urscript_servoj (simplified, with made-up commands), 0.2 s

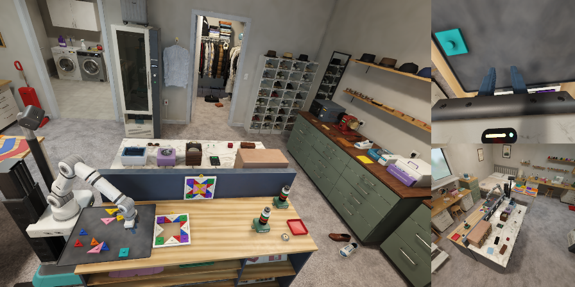R joints 27 25 98 2 49 -24, 563 -251 81, 12 -3 -99, 7 100 -3, 26. Torso joints 359. Base. Camera 801 -1061 1255, 20 83 -53, 98 -16 13
servoj([0.4717, 0.4408, 1.7150, 0.0318, 0.8617, -0.4242])
rq_move(194)
set_torso([0.359])
set_base([0.000, 0.000, 0.0000])

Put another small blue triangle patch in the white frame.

servoj([0.5559, 0.3696, 1.8263, 0.0480, 0.8443, -0.5836])
set_base([0.000, 0.000, -0.0001])
